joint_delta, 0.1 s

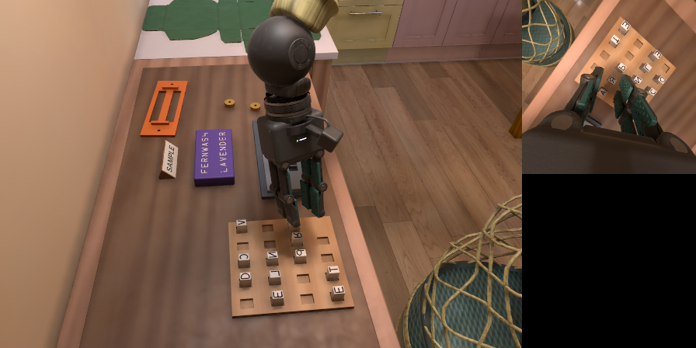R joints 129 0 42 99 -17 -42 98, 634 190 87, -20 27 -94, 81 59 0, 30. Torso joints 528. Camera 631 606 555, 11 -71 -70, -99 -16 1

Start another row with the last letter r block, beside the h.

R533462476526557594631500
